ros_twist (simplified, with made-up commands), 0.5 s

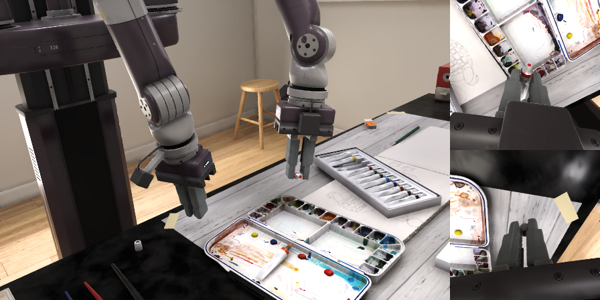R 413 12 46, -5 19 -98, -93 -37 -3, 11. L 518 173 98, 0 -18 -98, -59 -79 15, 15. Camera 960 -343 427, -72 57 -38, 64 76 -7

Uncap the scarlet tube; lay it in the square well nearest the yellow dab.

right_twist: {linear: {x: -0.001, y: -0.014, z: -0.037}, angular: {x: -0.03, y: 0.00, z: 0.01}}
right_gripper: {position: 0.009}
left_twist: {linear: {x: 0.044, y: -0.057, z: -0.044}, angular: {x: 0.10, y: 0.18, z: 0.68}}
left_gripper: {position: 0.012}
